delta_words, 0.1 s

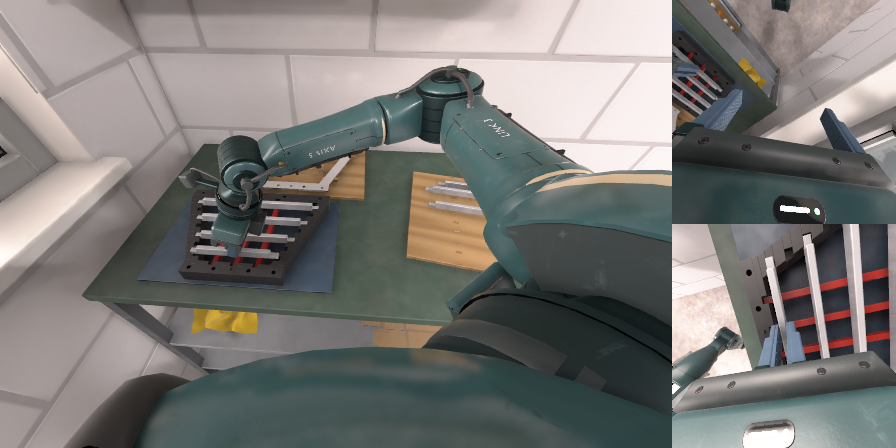R -199 405 314, -34 94 3, 8 0 100, 9. L -386 160 100, 0 100 0, -82 0 -57, 110. Base. Head -35 47. Camera 471, 0 73 68, 100 0 0

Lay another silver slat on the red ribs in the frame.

R right 1 down 9 close 9 L right 0 B500500500
